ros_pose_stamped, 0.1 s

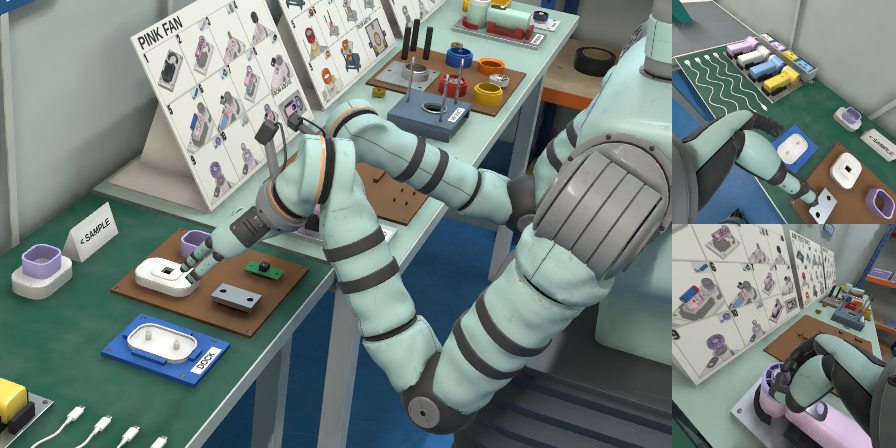R 552 -214 71, 52 12 -84, 18 -98 -2, 0, tips 16 32 89, 16 48 89, 5 36 61. L 484 179 175, 51 -56 -65, -36 -83 43, 81, tips 13 10 103, 18 -89 104, 3 -90 105. Base. Camera -34 1239 897, 29 -82 -50, -92 -38 10
right_pose: {position: {x: 0.5515, y: -0.2142, z: 0.0707}, orientation: {x: -0.956, y: -0.084, z: -0.277, w: 0.036}}
right_gripper: {position: 0.0000}
right_thumb: {thumb_x: 0.0165, thumb_y: 0.0318, thumb_z: 0.0885}
right_index: {index_x: 0.0162, index_y: 0.0477, index_z: 0.0889}
right_middle: {middle_x: 0.0054, middle_y: 0.0365, middle_z: 0.0612}
left_pose: {position: {x: 0.4842, y: 0.1789, z: 0.1747}, orientation: {x: 0.903, y: -0.102, z: 0.313, w: 0.274}}
left_gripper: {position: 0.0806}
left_thumb: {thumb_x: 0.0127, thumb_y: 0.0103, thumb_z: 0.1033}
left_index: {index_x: 0.0178, index_y: -0.0891, index_z: 0.1043}
left_middle: {middle_x: 0.0034, middle_y: -0.0896, middle_z: 0.1052}
base: {forward: 0.0000, left: 0.0000, turn_left: 0.000}

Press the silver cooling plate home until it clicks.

right_pose: {position: {x: 0.5531, y: -0.2133, z: 0.0634}, orientation: {x: -0.957, y: -0.083, z: -0.274, w: 0.039}}
right_gripper: {position: 0.0004}
right_thumb: {thumb_x: 0.0151, thumb_y: 0.0381, thumb_z: 0.0869}
right_index: {index_x: 0.0160, index_y: 0.0422, index_z: 0.0886}
right_middle: {middle_x: 0.0054, middle_y: 0.0365, middle_z: 0.0583}
left_pose: {position: {x: 0.4862, y: 0.1780, z: 0.1744}, orientation: {x: 0.904, y: -0.102, z: 0.312, w: 0.274}}
base: {forward: 0.0000, left: 0.0001, turn_left: 0.000}
